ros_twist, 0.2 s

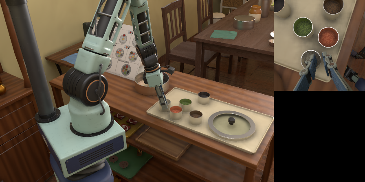R 426 117 904, 21 -16 -97, -61 -80 0, 20. Base. Camera -225 -736 1617, 44 74 -51, 84 -54 -6

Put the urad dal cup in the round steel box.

twist: {linear: {x: 0.000, y: 0.000, z: 0.000}, angular: {x: 0.00, y: 0.00, z: 0.00}}
gripper: {position: 0.001}
cmd_vel: {linear: {x: 0.000, y: 0.000}, angular: {z: 0.00}}
